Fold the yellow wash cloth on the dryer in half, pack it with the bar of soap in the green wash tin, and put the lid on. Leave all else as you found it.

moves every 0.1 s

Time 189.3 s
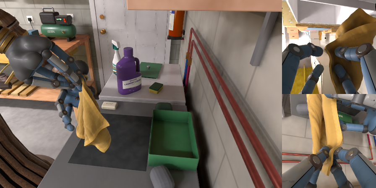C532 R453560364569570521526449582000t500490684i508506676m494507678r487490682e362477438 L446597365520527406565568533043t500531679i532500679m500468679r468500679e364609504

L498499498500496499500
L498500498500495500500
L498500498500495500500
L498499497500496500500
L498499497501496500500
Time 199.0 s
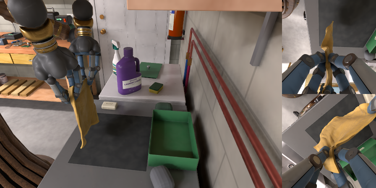C532 R439581380510598518600490499000t500490684i508506676m494507678r487490682e362485441 L443585419501593463575524562002t500509680i512496681m501488681r489502682e401566528

R496509505505507506500 L499498510509504501500e514472506
R496509504505507506500 L499498511508504501500e514467509
R496507503504507505500 L498498510507504501500e511474506
R496505502503505504500 L499497508506503500500
R497502499 L499498505504502500500
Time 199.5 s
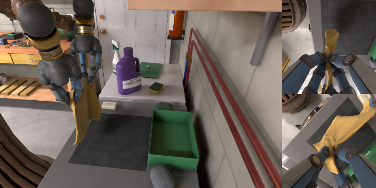C532 R438585384503597525599500488000t500490684i508506676m494507678r487490682e366486438 L443585424498597475579517559002t500509680i512496681m501488681r489502682e407553531

R498500497
hold
hold
hold
hold
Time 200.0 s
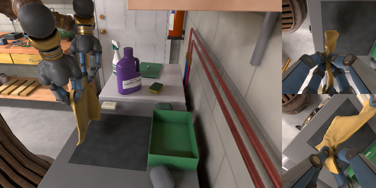C532 R438585384503597525599500488000t500490684i508506676m494507678r487490682e366486438 L443585424497597476579517559002t500509680i512496681m501488681r489502682e408553531

hold
hold
hold
hold
hold
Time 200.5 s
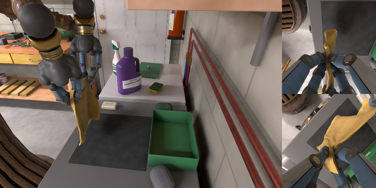C532 R438585384503597525599500488000t500490684i508506676m494507678r487490682e366486438 L443585424497597476579517559002t500509680i512496681m501488681r489502682e408553531

hold
hold
hold
hold
hold
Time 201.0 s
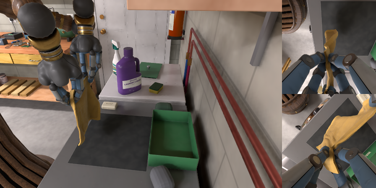C532 R438585384503597525599500488000t500490684i508506676m494507678r487490682e366486438 L443585424497597476579517559002t500509680i512496681m501488681r489502682e408553531

hold
hold
hold
hold
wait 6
R501508498 L502505502
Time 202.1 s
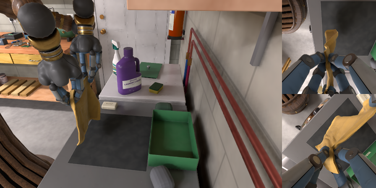C532 R438585384503597525599500488000t500490684i508506676m494507678r487490682e366486438 L443585424497597476579517559002t500509680i512496681m501488681r489502682e408553531

R505518500 L506511502
R510527502 L511517502
R516531503499501499500 L516520501499499500500
R524527500 L524519499
R531518496 L532514497
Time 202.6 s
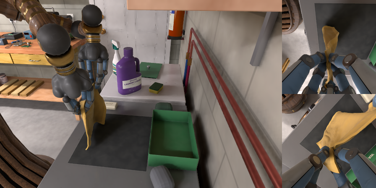C532 R446599386503597524599500487000t500490684i508506676m494507678r487490682e371496435 L450594424496597475578518559002t500509680i512496681m501488681r489502682e407557529

R536512493 L537510495e511493486
R537510492500500499500 L538508494e512491485
R537511492500500498500 L537510494500500498500e511494484
R535514493500500497500 L535514495500499497500e509498485
R531520494499501496500 L532520496500499496500
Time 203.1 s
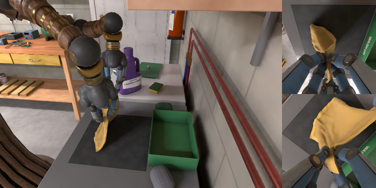C532 R466606383503597524599500487000t500490684i508506676m494507678r487490682e382504423 L471601421497597475578518559002t500509680i512496681m501488681r489502682e413553521

R527526494499501495500 L528526497499499494500
R525529494499501493500 L525529497499499493500
R522529495499501493500 L522530497499499493500
R511526496499501492500 L510529499499499493500
R500523498499501491500 L496527501499499492500e486518508
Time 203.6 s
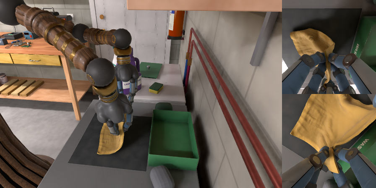C532 R479621382513596523599490486000t500490684i508506676m494507678r487490682e386515416 L484616420506596474579511560002t500509680i512496681m501488681r489502682e411559517

R489519500499501491500 L485524503499498491500e481521514
R484515501499501491500 L480521504499498491500e478523515
R483514501498501492500e488511518 L478522503499499491500e477524514
R484515500498501492500 L479522502499499492500e476523513
R484516500499501492500 L479522502498499493500e476523512
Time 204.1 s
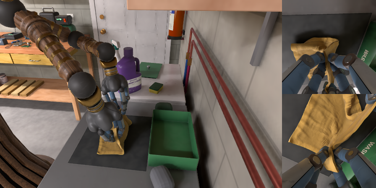C532 R473631383528594521596475484000t500490684i508506676m494507678r487490682e379519426 L475629422522594473579500562002t500509680i512496681m501488681r489502682e399571525

R484516500499501493500 L479520502499499493500
R484516500499501494500 L481519502499499493500
R484515501499501494500 L483516501499499494500
R485515500499501494500 L485515502499499495500
R487513500499501495500 L487513502499499495500
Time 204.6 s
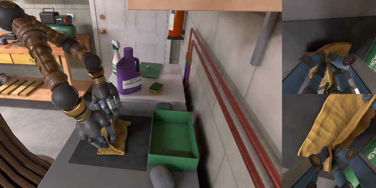C532 R466640383539590519592463483000t500490684i508506676m494507678r487490682e373524433 L466639422533590471577492563002t500509680i512496681m501488681r489502682e387582530

R491507500 L491508501500500497500
hold
hold
hold
hold
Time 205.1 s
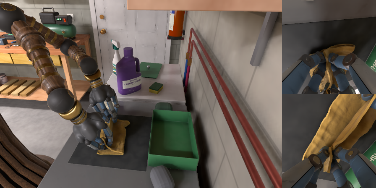C532 R464642384541589519591462483000t500490684i508506676m494507678r487490682e371526434 L464642423535589471577490563002t500509680i512496681m501488681r489502682e384584531

L499498500
R499499498500500499500 L498498499
R500500497499500498500 L494499498500500498500
R500500496499500497500 L491499497500499497500
R500499495500500497500 L491499497500499497500
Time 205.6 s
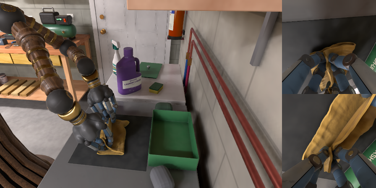C532 R464642383544588519590459484000t500490684i508506676m494507678r487490682e371527435 L462642422538588471576488564002t500509680i512496681m501488681r489502682e382585531

R500499496500500497500t500532481i471496477m504466473r543508468 L492499497500500497500t500474481i459504469m499539470r539498470
Rt500517488i489496489m504486487r521508484 Lt500491490i480504483m499518485r516498487
R499498499t500491495i513496500m504513498r494505495 L498498499t500512498i510504497m499488498r490498497
R499497499t500480497i524496503m504524501r484505497 L499498500t500519500i519503498m499480499r482497497
Rt500477498i527496506m505526503r479506499 L499498500t500519501i522504499m498478500r477497499
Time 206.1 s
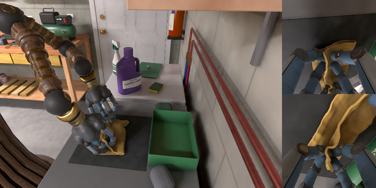C532 R464642382546587518589457484024t500478680i522503677m498521677r478495678e370527435 L461641421540587471576486564027t500523678i523499678m500477678r478501678e381586531

R499497500t500483499i519496504m503518503r484507501 L499497500t500515501i516502501m499485501r483499500
R499497500t500494498i506497501m502506501r493505500 Lt500506501i506500501m500495501r493500501
Rt500499499i499498500r499503500 L499498499t500502501i501500501r500500501
R497495499i499500500 L497495500
R492489496500500501500t500505498i493500497m500494497r507500497 L494489503500500502500i499500500m500501500
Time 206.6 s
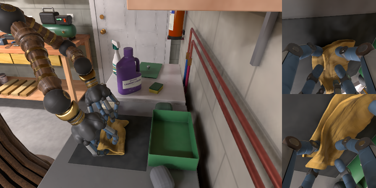C532 R464640382545587518589457484045t500468678i533500679m500532679r468500679e370527435 L460640422539587471576487564045t500532679i532500679m500468679r468500679e381585532

R487483494500499503500t500510496i487500494m500487494r514500494 L492483506500499503500
R486479493500498504500t500512495i483500492m500483492r517500492e502487500 L492479507501498504500
R489481493500497504500t500508497i488500495m500488495r512500495e502491499 L494481506501496504500
R494488495499496504500t500492504i510500505m500510505r489500505e504496496 L499487502501493504500
R500493496498495503500m500515507e505498495 L503492500501490504500
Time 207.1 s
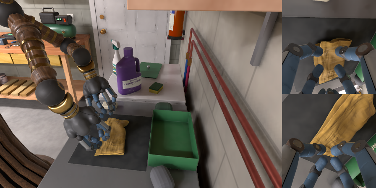C532 R459631379539590519592463489029t500474676i523500675m500523675r477500675e370521436 L458631425535590475571492570045t500532679i532500679m500468679r468500679e383582533

R503494498498494502500 L504494498500490504500
R502494498498494502500 L504495499500490503500
R502493498498495502500 L504494499500490503500
R502494498498495502500 L503494499500490503500
R502494498498495502500 L503494499500490503500
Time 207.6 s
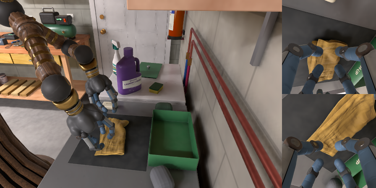C532 R461629378533592519594466500043t500469679i531500679m500532678r469500678e372520434 L461629425533592481556496582045t500532679i532500679m500468679r468500679e387584527

R502494498497495502500 L504494498500489503500
R502494498497494502500 L504494499500489503500
R502495499498494502500 L503494499499490503500
R502495498498495502500 L504494499499490503500
R502495499498495502500 L504495499500489503500
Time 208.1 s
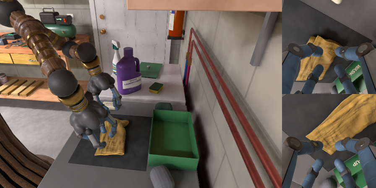C532 R462626377527595518595470512044t500469679i531500679m500532679r469500678e374520433 L464626425530594486539501592045t500532679i532500679m500468679r468500679e390584522

R502496498498495502500 L504497498500489503500
R503499498498495502500 L504498497500490503500
R504501499498494502500 L505500497501489503500
R505502499498494502500 L505502497501489503500
R505502499498494503500 L505503497501489503500
